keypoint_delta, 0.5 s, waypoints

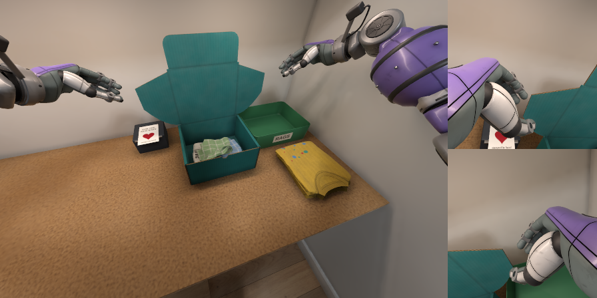R 204 173 534, -77 64 8, 9 -2 100, 33, tips 15 23 124, 21 71 125, 4 71 125, -13 72 121. L -279 175 372, 65 63 43, 47 12 -87, 35, tips 15 -22 124, 21 -72 125, 4 -72 125, -13 -73 121. Base. Head 0 46. Camera 465, 0 72 70, 100 0 0

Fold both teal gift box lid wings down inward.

R477511527485483503491485512t500500500i500500500m500500500r500500500 L491508531508481523484493519t500500500m500500500r500500500 B500500500 E500501
